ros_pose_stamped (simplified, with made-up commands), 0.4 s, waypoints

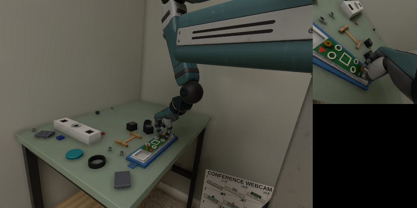R 372 6 838, 7 -19 -98, 97 26 2, 7, tips 13 31 124, 15 63 125, 7 45 64. Base. Camera -108 387 1133, 79 -55 -26, -55 -83 8
pose: {position: {x: 0.3723, y: 0.0055, z: 0.8384}, orientation: {x: 0.607, y: 0.788, z: -0.054, w: 0.085}}
gripper: {position: 0.0073}
thumb: {thumb_x: 0.0134, thumb_y: 0.0314, thumb_z: 0.1241}
index: {index_x: 0.0153, index_y: 0.0625, index_z: 0.1249}
middle: {middle_x: 0.0068, middle_y: 0.0449, middle_z: 0.0637}
base: {forward: 0.0000, left: 0.0000, turn_left: 0.000}

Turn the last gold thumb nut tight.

pose: {position: {x: 0.3695, y: 0.0095, z: 0.8374}, orientation: {x: 0.361, y: 0.869, z: -0.127, w: 0.313}}
gripper: {position: 0.0015}
thumb: {thumb_x: 0.0154, thumb_y: 0.0354, thumb_z: 0.1241}
index: {index_x: 0.0163, index_y: 0.0595, index_z: 0.1249}
middle: {middle_x: 0.0058, middle_y: 0.0439, middle_z: 0.0747}
